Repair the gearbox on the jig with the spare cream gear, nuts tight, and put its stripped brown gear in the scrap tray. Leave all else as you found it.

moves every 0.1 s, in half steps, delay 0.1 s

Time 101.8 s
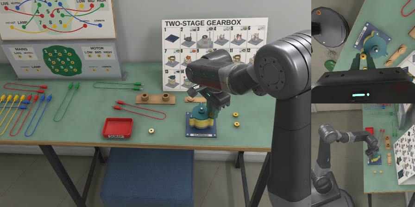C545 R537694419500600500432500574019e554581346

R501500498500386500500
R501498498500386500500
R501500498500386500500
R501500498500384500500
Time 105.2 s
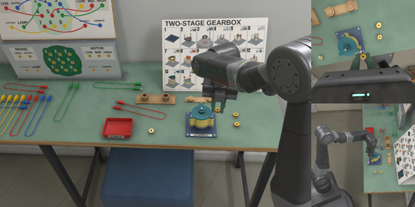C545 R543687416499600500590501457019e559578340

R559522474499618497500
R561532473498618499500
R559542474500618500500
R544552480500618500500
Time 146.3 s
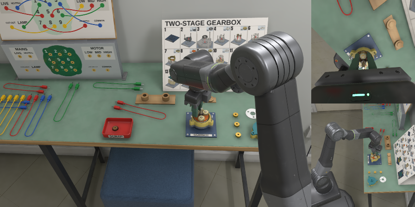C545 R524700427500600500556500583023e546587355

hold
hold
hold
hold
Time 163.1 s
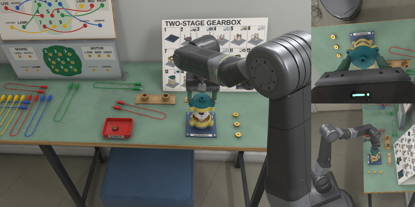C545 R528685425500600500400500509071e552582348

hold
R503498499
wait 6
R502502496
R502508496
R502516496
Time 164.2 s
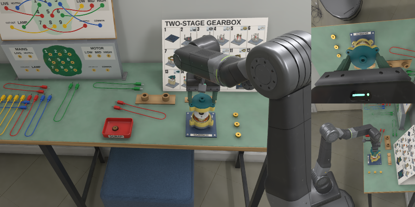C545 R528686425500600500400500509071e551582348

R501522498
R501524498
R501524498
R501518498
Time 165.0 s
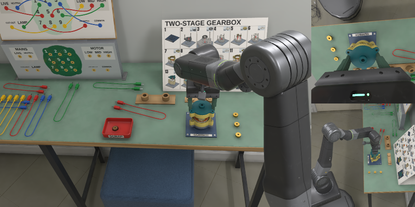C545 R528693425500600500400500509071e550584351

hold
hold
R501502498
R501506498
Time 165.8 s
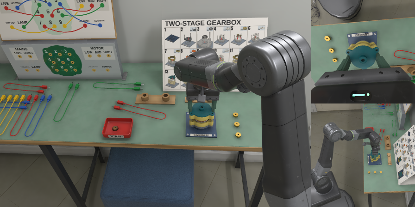C545 R528697425500600500400500509071e549585353

hold
hold
hold
R501504498
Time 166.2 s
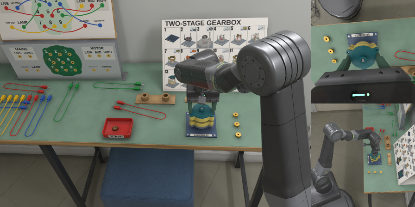C545 R528698425500600500400500509071e549585353

R501508498
R501510498
R501508498
R501504498
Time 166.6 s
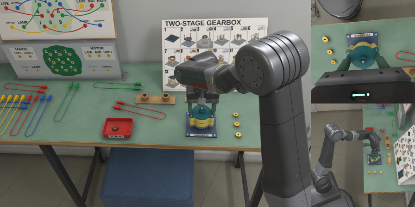C545 R528700425500600500400500509071e548586354

hold
hold
R501500498500502500514
R501500498500502500513
hold
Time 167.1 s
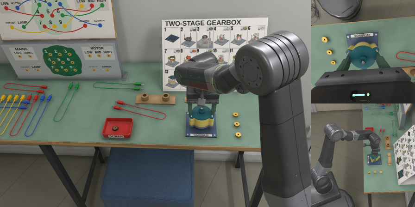C545 R528701425500600500400500509071e548586354

hold
hold
hold
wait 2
R501488498
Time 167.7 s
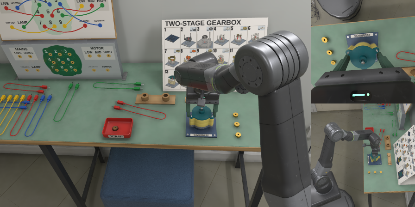C545 R528701425500600500400500509084e548586354

R501474498
R501454498
R501444498
R501452498
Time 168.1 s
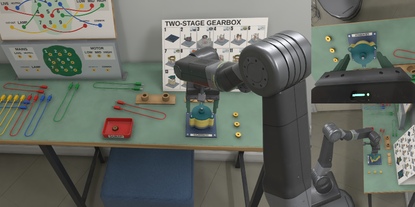C545 R528694425500600500400500509084e549584352

R503468499500500500460
R512484495500500500460
R525494486500500500460
R547500475
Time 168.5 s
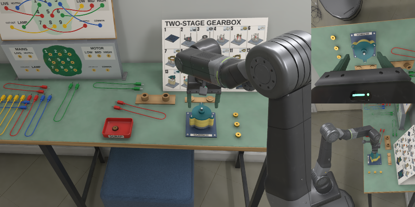C545 R530688424500600500400500509065e552582348

R566500465500500500465
R585498454
R594498450
R589506454
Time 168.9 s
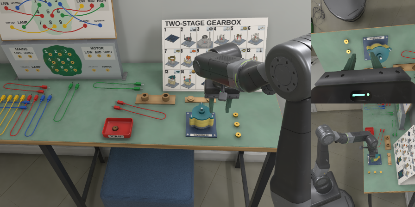C545 R545688417500600500400500509034e558579342

R575518460
R553536471
R532548483
R515556492
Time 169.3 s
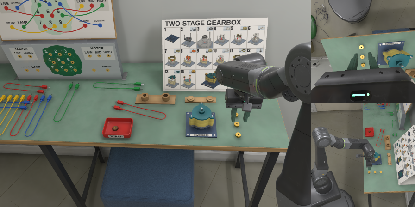C545 R560695409500600500400500509030e564577339

R505554496
R501542498
R499524497
R499510497
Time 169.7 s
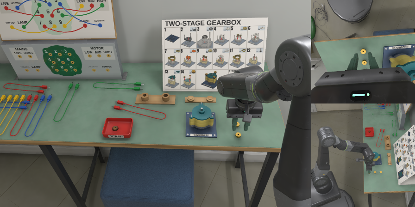C545 R560705409500600499400500509030e562579345

hold
hold
R500498500
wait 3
R500506500
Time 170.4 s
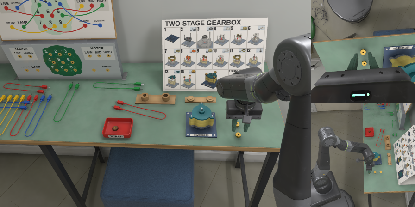C545 R560705409500600500400500509030e562579345

R500516500
R501528498
R501536498
R501530498
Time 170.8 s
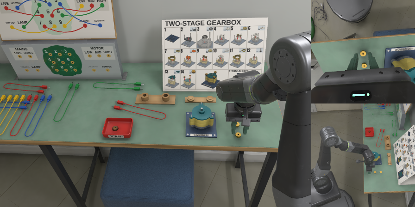C545 R560711409500600500400500509030e561581349

R501520498
R501508498
hold
hold
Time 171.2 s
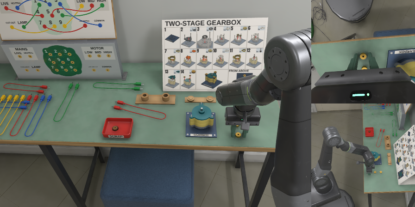C545 R560713409500600500400500509030e560582352

R500500500500500500470
hold
hold
hold
R499498497
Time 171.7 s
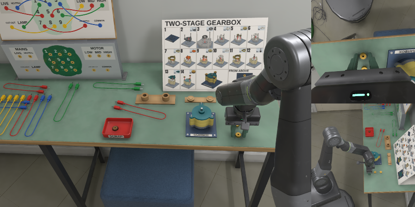C545 R560714409500600500400500509019e560582352

hold
hold
hold
R501490498502470501500
R501480498502438501500
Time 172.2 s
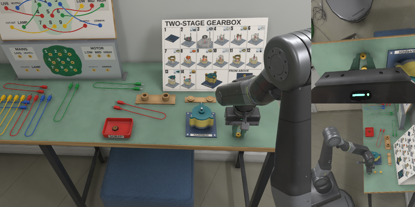C545 R560713409500600500400500507019e560582352

R501468498500414500500
R501458498500398500500
R501450498500390500500
R498442499500390500500
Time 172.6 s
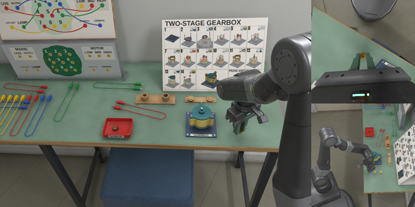C545 R560706409500600500418500442019e562580347

R492438503500390500500
R484438505501390498500
R475446509501390498500
R467456512500390500500
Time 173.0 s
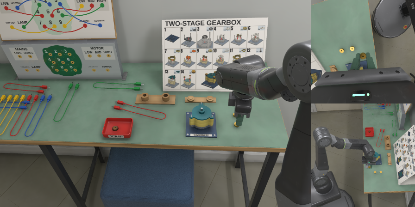C545 R557692410500600500498500400019e564577337

R458466516499390502500
R451476520500390500500
R446488521500390500500
R446496521500390500500
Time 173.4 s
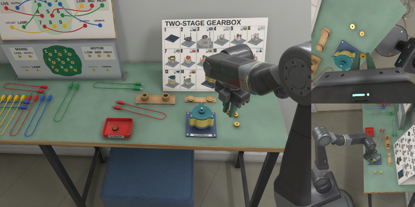C545 R547686415500600500573500431019e561577338

R455500517500390500500
R463500515499392502500
R472498510501406503500
R481500506502426501500
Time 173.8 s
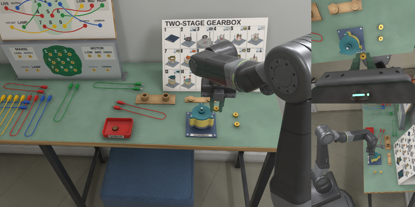C545 R539686418500600499600500495019e557579341

R490498502500458500500
R497498501500486500500
hold
hold
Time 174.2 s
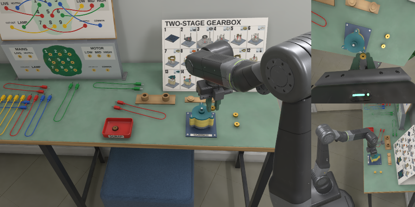C545 R537686419500600500598500522019e556579342

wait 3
R502502496
R503508495
R502516496
R501522498
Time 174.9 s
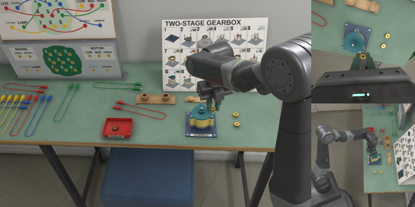C545 R537687418500600500598500521019e556579342

R501526498
R501526498
R501518498
R501510498
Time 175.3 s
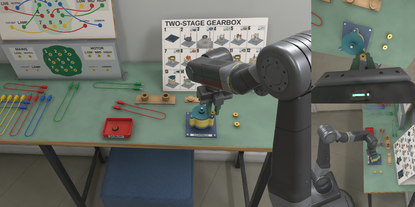C545 R537693418500600500598500521019e555580345

R501504498
hold
hold
R501500498500548500500
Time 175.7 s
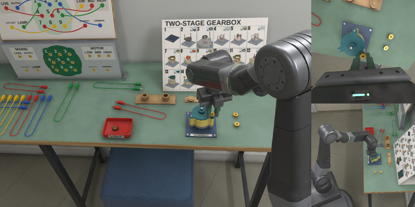C545 R537694418500600500598500521019e555581346

R501500498500598500500
R501500498500618500500
R501500498500620500500
R500500500500620500500
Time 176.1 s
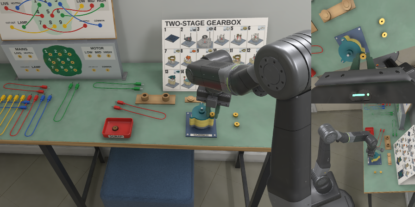C545 R537694418500600500589500454019e555581346

R500500500500620500500
R500500500500618500500
R501500498500618500500
R503500499500620500500
